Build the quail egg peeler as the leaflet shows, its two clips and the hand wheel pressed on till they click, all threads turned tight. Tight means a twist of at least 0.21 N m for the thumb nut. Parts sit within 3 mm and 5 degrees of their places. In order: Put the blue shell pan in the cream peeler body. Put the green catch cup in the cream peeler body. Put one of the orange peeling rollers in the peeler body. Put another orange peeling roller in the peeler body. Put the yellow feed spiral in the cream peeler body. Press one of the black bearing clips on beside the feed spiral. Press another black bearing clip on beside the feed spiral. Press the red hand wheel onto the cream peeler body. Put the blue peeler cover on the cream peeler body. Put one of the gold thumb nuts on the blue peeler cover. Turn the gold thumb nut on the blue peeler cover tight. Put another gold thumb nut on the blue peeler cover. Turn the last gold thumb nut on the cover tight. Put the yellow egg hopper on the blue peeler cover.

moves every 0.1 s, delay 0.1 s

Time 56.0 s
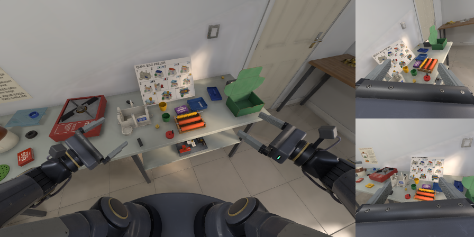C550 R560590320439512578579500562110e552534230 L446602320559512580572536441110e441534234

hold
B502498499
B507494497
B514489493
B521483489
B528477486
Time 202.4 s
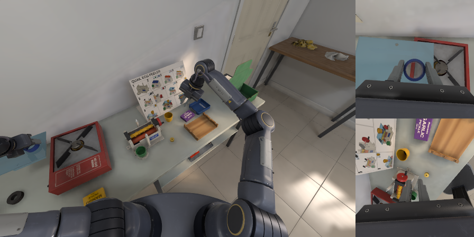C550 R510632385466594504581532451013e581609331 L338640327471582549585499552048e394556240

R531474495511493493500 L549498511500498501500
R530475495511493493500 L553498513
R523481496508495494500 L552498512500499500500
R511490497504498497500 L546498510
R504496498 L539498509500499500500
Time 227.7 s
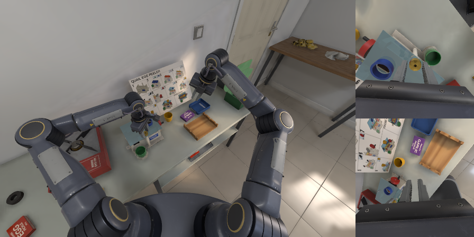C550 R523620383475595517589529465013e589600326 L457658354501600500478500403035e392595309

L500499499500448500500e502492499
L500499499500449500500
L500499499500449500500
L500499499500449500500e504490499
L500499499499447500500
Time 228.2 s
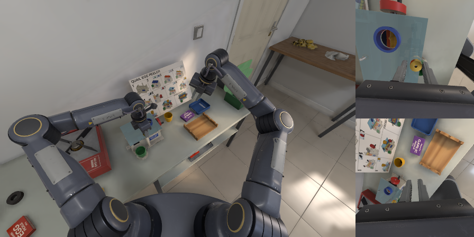C550 R523620383475595517589529465013e589600326 L457658354501600500569500428035e394589308

L501499499499449500500e504492500
L500499499500449500500
L500499499500449500500
L500499499500448501500e506488499
L501499499500448501465
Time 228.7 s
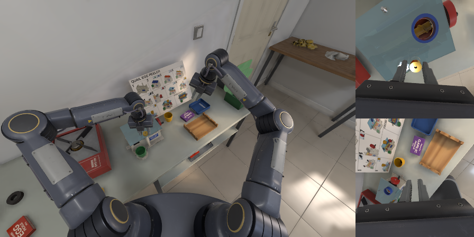C550 R523620383475595517589529465013e589600326 L457658354501600500599499517035e396583307

L500500499500448500500
L500499499500451500500e505490498
L500499499500470500500
hold
hold
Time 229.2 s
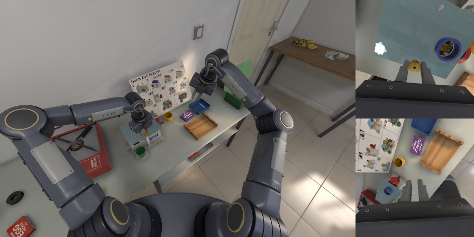C550 R523620383475595517589529465013e589600326 L457658354500600500560500580027e399577306

L500499499500500500500
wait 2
L500499499500522500500
L500499499500544500500
L500499499500550500500e494515504
L500499498500552500500
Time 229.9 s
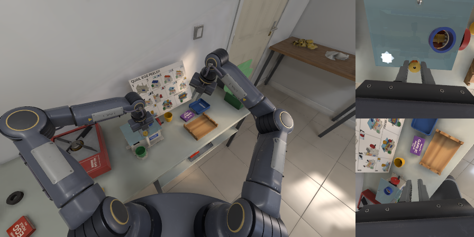C550 R523620383475595517589529465013e589600326 L457658354500600500587500549027e398579306

L499499498500552500500
L499499498500552500500e494514503
L499499498500552500500
L498499498500552500500
L498499498500551500500e495514502
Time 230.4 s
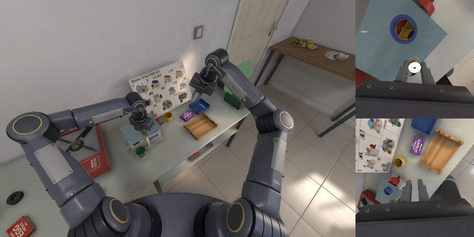C550 R523620383475595518589529465013e589600326 L458658354500600500589500454027e395586308

L497499498500551500500
L497499499500552500500
L496499499500551500500e496512501
L496499500500551500500e496514502
L496499500500552500500e497512502
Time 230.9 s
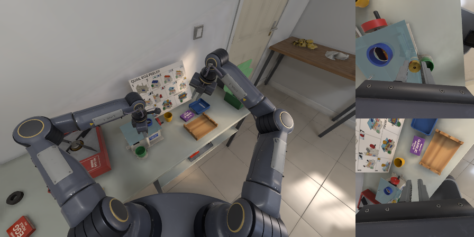C550 R523620383475595518589529465013e589600326 L458658353501600500511500401027e393592309

L496499500501551501500e498510502
L496499501501551501500e499509502
L496499501501552501500e498509501
L496499502501551500500e499507501
L496499502502551500500e499508501
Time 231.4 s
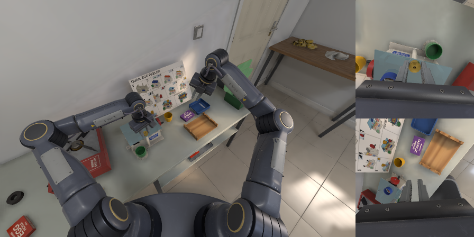C550 R523620383475595518589529465013e589600326 L458658353501600498423500436027e392598310

L497499503502551500500e498510501
L497499503502552500500
L498499503502551500510
L498499503502552499508e498508500
L498499503502547499500
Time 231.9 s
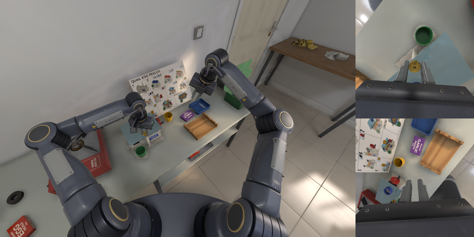C550 R523620383475595518589529465013e589600326 L457658353500600498404500527027e392602311

L499499503502531499500
hold
hold
hold
hold
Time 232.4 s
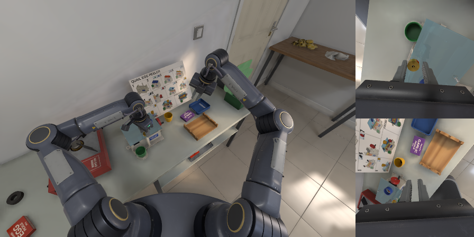C550 R523620383475595517589529465013e589600326 L457658354501600500420501560035e391604311

hold
L500500499500479501500e501500501
L500499499500457501500
L500499499500449500500
L500499499500448500500e500494499
L500500499500447500500
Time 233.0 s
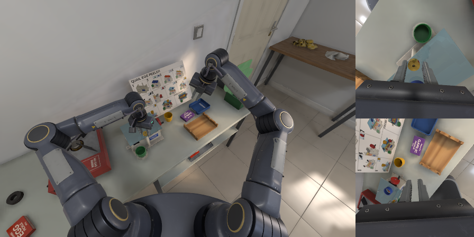C550 R523620383475595517589529465013e589600326 L457658354500600500401500514035e392601310

L501499499500448500500
L501499499500448500500e500495499
L500499499500448500500
L500499499500448499500
L500499499500449500500e500493498
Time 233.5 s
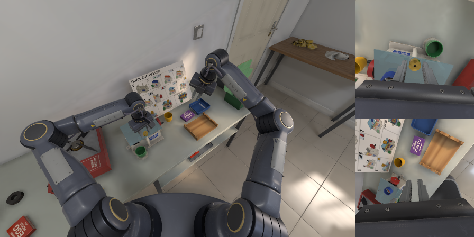C550 R523620383475595517589529465013e589600326 L457658354500600500435500424035e392598310

L500499499500448500500
L501499499500449500500
L501499499500448500500
L500499499500448500500e502492499
L500499499500449500500
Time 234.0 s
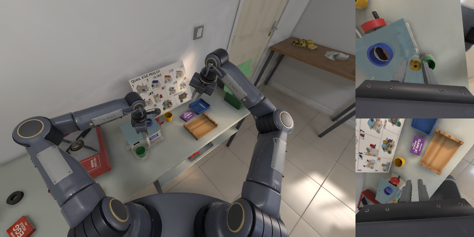C550 R523620383475595517589529465013e589600326 L457658354500600500527500404035e393591308

L500500499500449500500
L500500499500448500500e503492499
L500499499500449500500
L500499499500449500500
L500499499500449500500
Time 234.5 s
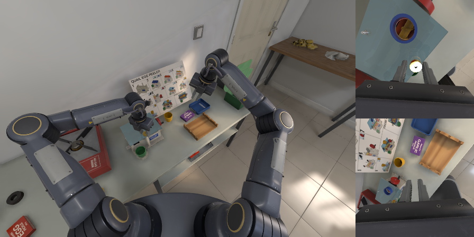C550 R523620383475595517589529465013e589600326 L457658354500600500595500469035e395586307

L501499499500448500500e505490499
L500499499500448500465
L500499499500449500500
L500499499500452500500e506490499
L501499499500470500500
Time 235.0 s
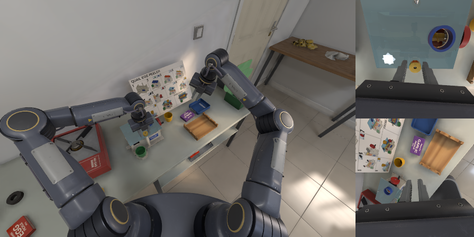C550 R523620383475595517589529465013e589600326 L457658354500600500579500561034e398579306

L500499499500489500500
hold
hold
hold
hold
L500499499500522500500
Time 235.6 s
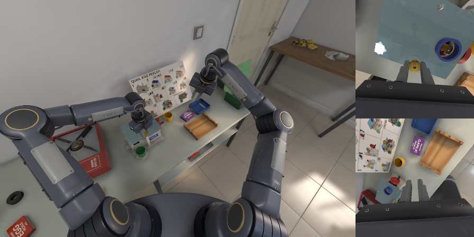C550 R523620383475595517589529465013e589600326 L457658354500600500560500580025e399577306

L500499499500544500500
L500499499500551500500e493515504
L500499499500551500500
L499499498500551500500
L499499498500552500500e494514502
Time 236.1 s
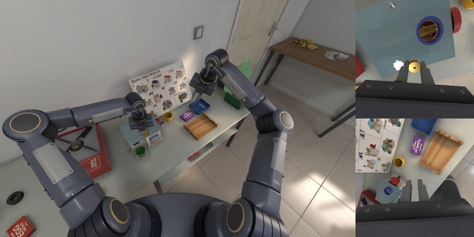C550 R523620383475595518589529465013e589600326 L457659354500600500599500511025e396583307

L498499498500552500500
L498499498500553500500
L498499498500551499500e495515502
L497499499500551499500
L497499499500551500500
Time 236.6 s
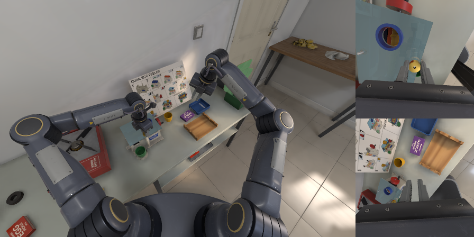C550 R523620383475595517589529465013e589600326 L458658353501600500564499423025e394589308

L497499499501551500500e497510501
L496499500501552500500
L496499500501552500500e498511502
L496499500501552501500e499511503
L496499501501551501500e498511502
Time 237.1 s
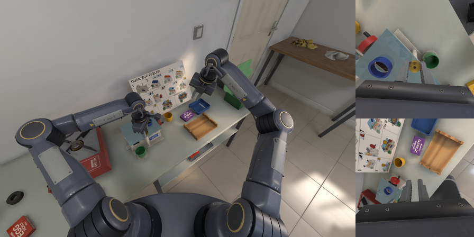C550 R523620383475595518589530465013e589600326 L458658353501600499472500404025e392595309

L496499501501552501500e499510502
L496499502501552500500e498510501
L496499502502551500500e499508501
L497499502502551500500e499507501
L497499503502551500500
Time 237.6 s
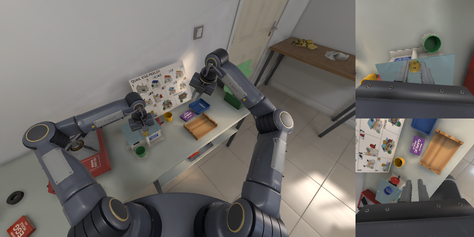C550 R523620383475595518589529465013e589600326 L457658353501600498405500470025e392601311

L498499503502552500510
L498499503502551499500e500507501
L498499503502548499500
L499499503502530499500
hold
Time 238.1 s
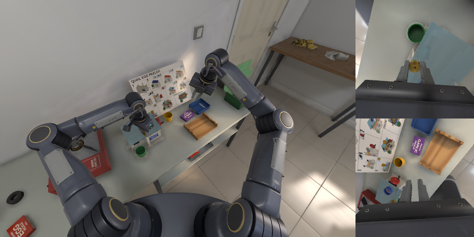C550 R523620383475595517589529465013e589600326 L457658353500600499418500558030e392603311

L500500499501502500500
hold
L501499498
hold
hold
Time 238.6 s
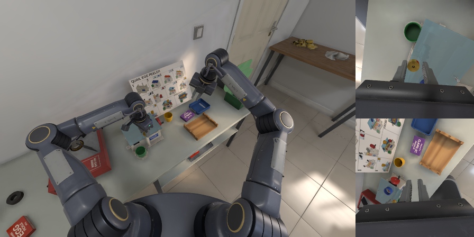C550 R523620383475595518589529465013e589600326 L457658353500600500421500561035e391604311

hold
L500499499500478500500e499502500
L500499499500456500500
L500500499500449500500
L501499499500448500500e502493500
L500499499500448500500
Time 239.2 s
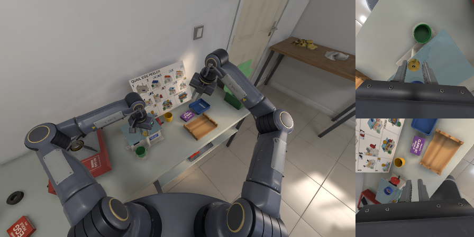C550 R523620383475595518589529465013e589600326 L457659353500600500401500513035e392602310

L500499499500448500500e500495499
L500499499500448500500
L500500499500448500500
L500499500500448500500e501493499
L501499499500448499500
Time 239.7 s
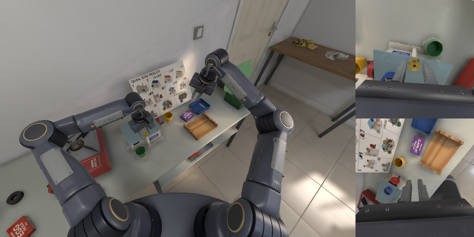C550 R523620383475595518589529465013e589600326 L457659353500600500434500425035e392597310

L501499499500448499500
L500499499500449500500e502492499
L500499499500448500500
L500499499499449500500
L500499499500449500500e504491500
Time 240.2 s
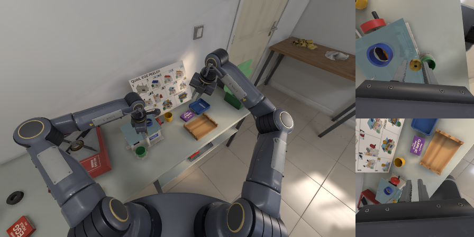C550 R523620383475595517589529465013e589600326 L457658354501600500526500403035e393593308

L500499499500449500500
L500500499500448500500
L500499499500448500500e504491499
L501499499500448500500
L500499499500448500500
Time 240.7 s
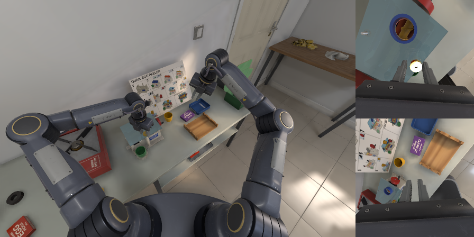C550 R523620383475595517589529465013e589600326 L457658354501600500595499468035e394586307

L500499499500449500500e505490499
L500499499500448500465
L501499499499449500500
L500499499499452500500e506490500
L500499499500469500500
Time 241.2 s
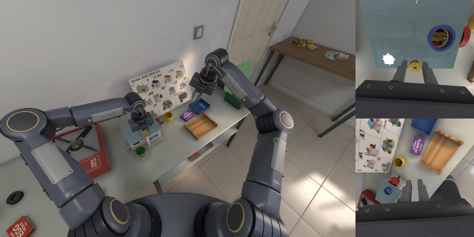C550 R523620383475595517589529465013e589600326 L457658354501600500580500560035e398579306

hold
hold
hold
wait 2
L500500499500522500500
L500500499500544500500e495512503
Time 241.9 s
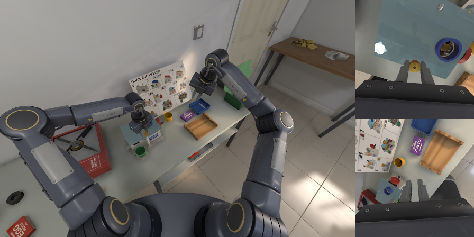C550 R523620383475595517589529465013e589600326 L457658354501600500561500580025e398578306

L500500499501550500500
L500500498501552500500e494515503
L499500498501552500500
L499500498500552500500
L498500498500552500500e495514503
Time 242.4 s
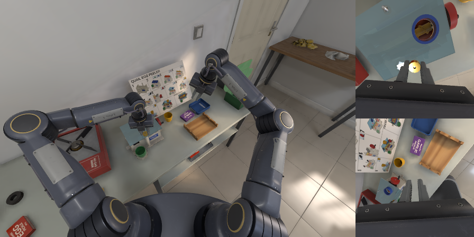C550 R523620383475595517589529465013e589600326 L457658354500600500600500501025e395584307

L498500498500551500500
L497500498500552500500e495514502
L497500498500551500500
L497500499500551500500
L496500499500552500500e496513501
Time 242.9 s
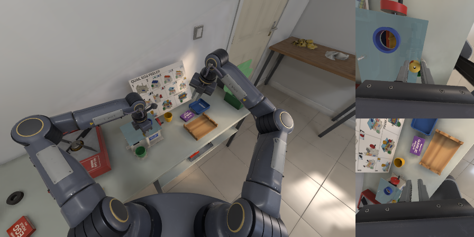C550 R523620383475595518589529465013e589600326 L458659353501600500556500417025e393591309

L496500500500551500500e495515501
L496500500500552500500e497513502
L496500500501551500500e498509501
L496500501501550500500e498509501
L496500501501552501500e499510502
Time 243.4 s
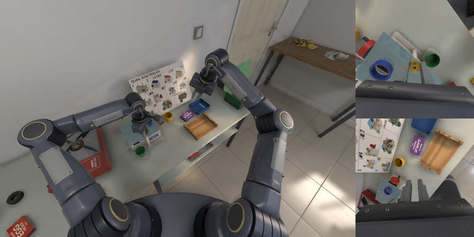C550 R523620383475595518589529465013e589600326 L458658353501600499463500407025e392597310

L496500502501551501500e499509502
L496500502502551500500e499508501
L497500503502551500500e499508501
L497499503502551500500
L497499503502550500510e499509501
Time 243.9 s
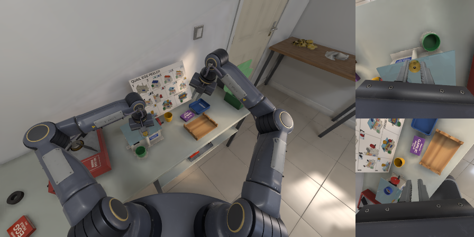C550 R523620383475595518589529465013e589600326 L457659353500600498402500481025e392601311

L498499503502551499500
L498499503502548499500
L499499503502530499500
L499499503502511500500
hold
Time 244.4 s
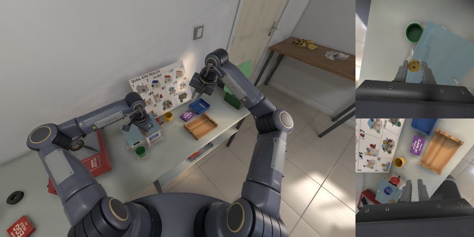C550 R523620383475595517589529465013e589600326 L457659354500600499419501559035e392604311

L501499498
hold
hold
hold
L500500499500478500500e501501501
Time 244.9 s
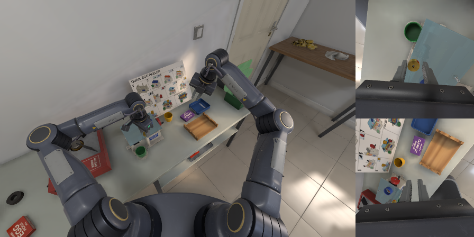C550 R523620383475595517589529465013e589600326 L457659354500600500420500561035e392604311

L500500499500456500500
L500499499500449500500
L500499499500449500500e501495500
L500499499500448500500
L500499499500447499500
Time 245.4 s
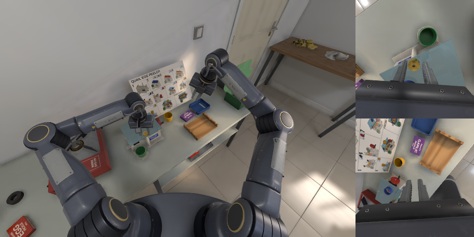C550 R523620383475595518589529465013e589600326 L457659354500600500401500485035e392602310

L501499499500448500500e500495499
L501500499499448500500
L500499499500448500500
L500498499500449500500e501491498
L501499499500448500500
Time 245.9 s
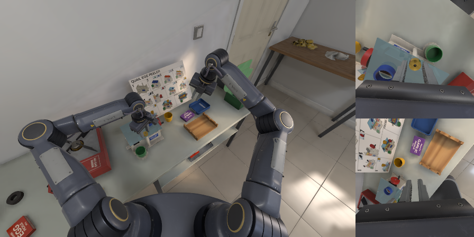C550 R523620383475595517589529465013e589600326 L457659353500600500458500409035e392597309

L500500499500448500500e502492499
L500499499500449500500
L500499499500448500500e502492499
L501499499500449500500
L500500499500448500500
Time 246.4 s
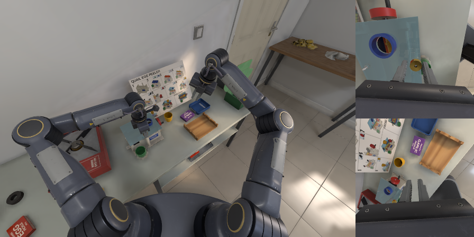C550 R523620383475595518589529465013e589600326 L457659354501600500553500415035e393592309

L500499499500448500500e503491499
L500499499500448500500
L500499499500449500500
L500499499500450500500e505490499
L500499499500448500500
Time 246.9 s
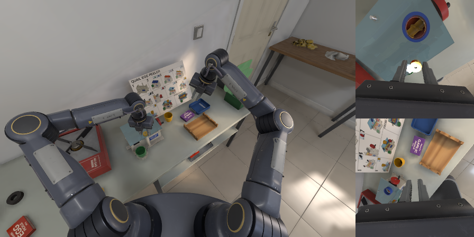C550 R523620383475595517589529465013e589600326 L457659354501600500600499497035e395585307

L500499499500448500465
L500499499500449500500e506490500
L501500499499452500500
L500500499500470500500
L500499499500489500500
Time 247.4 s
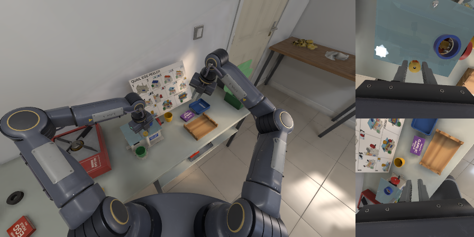C550 R523620383475595518589529465013e589600326 L457659354500600500563500577027e398579306

hold
hold
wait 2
L500499499500523500500
L500499499500544500500e495513503
L500499499501551500500
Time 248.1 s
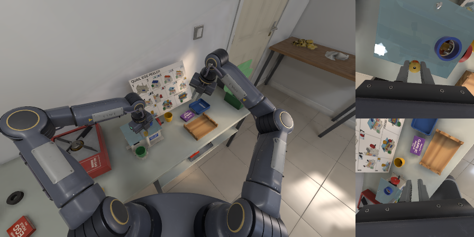C550 R523620383475595517589529465013e589600326 L457659354500600500570500571025e398579306

L500499498501552500500e494514503
L499499498500552500500
L499499498500552500500
L499499498500552500500e495514502
L498499498500552500500
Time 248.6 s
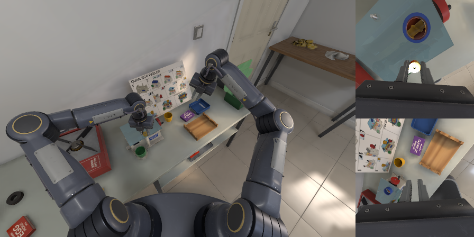C550 R523620383475595518589529465013e589600326 L457659354500600500598500481025e395586308

L497499498500552500500
L497499498500551499500e495513501
L497499499500551500500
L496499499500552500500e497512502
L496499499501553500500e496513501
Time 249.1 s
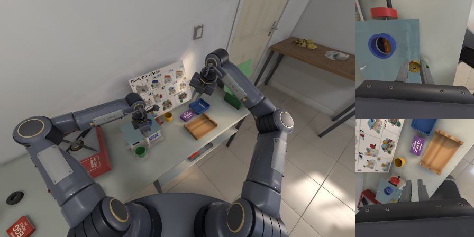C550 R523620383475595518589529465013e589600326 L458659353501600500539499408025e393592309

L496499500501553500500e497511501
L496499500501552501500e499509502
L496499501501553501500e499509502
L496499501501552501500e499510502
L497499501501554500500e500509502
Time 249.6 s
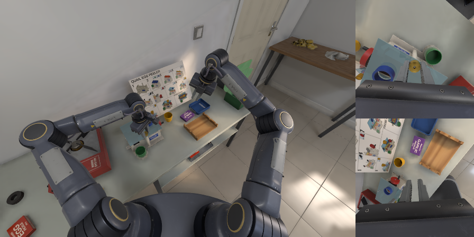C550 R523620383475595518589529465013e589600326 L457659353501600499446500416026e392598310

L499499500501554500500
L500499498501550500500
L499499497501531501500e499507501
L499499497500512501500
hold
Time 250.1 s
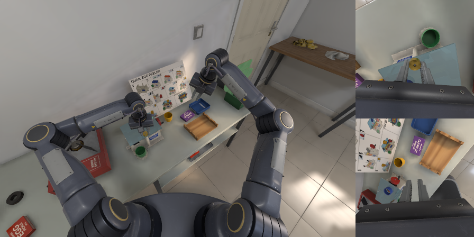C550 R523620383475595517589529465013e589600326 L457659354501600500401501484026e391602310

hold
L499499498500502500511
hold
hold
hold
L499499498
